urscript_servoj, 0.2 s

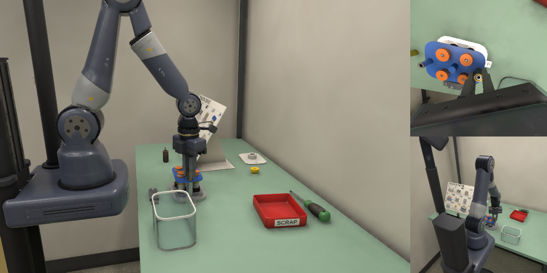R joints 2 27 118 0 34 -32, 367 -8 917, 0 0 -100, 51 -86 0, 17. Torso joints 540. Base. Camera 212 -859 1276, 23 94 -27, 97 -23 0
servoj([0.0292, 0.4733, 2.0629, 0.0042, 0.6014, -0.5667])
rq_move(215)
set_torso([0.540])
set_base([0.000, 0.000, 0.0000])

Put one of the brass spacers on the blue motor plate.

servoj([0.0303, 0.4787, 2.0644, 0.0036, 0.5947, -0.5673])
rq_move(181)
set_base([0.000, 0.000, -0.0003])
